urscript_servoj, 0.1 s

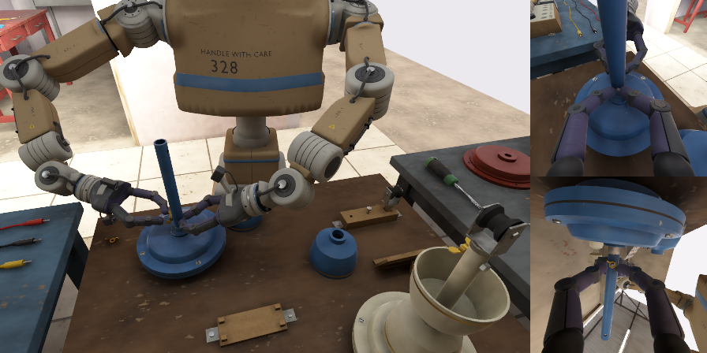R joints 55 61 -86 91 -5 41 -42, 424 -188 817, 25 95 -21, -97 23 -8, 13, tips 0 -25 146, 0 5 144. L joints 79 -2 -99 45 -27 43 144, 447 -131 820, -18 -87 -45, -98 20 0, 5, tips 0 9 146, 0 -12 146. Torso joints 394. Base. Camera 889 9 1263, -79 3 -61, 4 100 1
servoj([0.9588, 1.0635, -1.4992, 1.5914, -0.0830, 0.7155, -0.7316]) # right
rq_move(229) # right
set_thumb([0.000, -0.025, 0.146]) # right
set_index([0.000, 0.005, 0.144]) # right
servoj([1.3759, -0.0412, -1.7354, 0.7890, -0.4739, 0.7511, 2.5158]) # left
rq_move(245) # left
set_thumb([0.000, 0.009, 0.146]) # left
set_index([0.000, -0.012, 0.146]) # left
set_torso([0.394])
set_base([0.000, 0.000, 0.0000])

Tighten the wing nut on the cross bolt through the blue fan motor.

servoj([0.9677, 1.0408, -1.5131, 1.5944, -0.0706, 0.6859, -0.8347]) # right
set_index([0.000, 0.004, 0.145]) # right
rq_move(255) # left
set_thumb([0.000, -0.001, 0.141]) # left
set_index([0.000, 0.005, 0.138]) # left
set_base([0.000, 0.000, -0.0001])
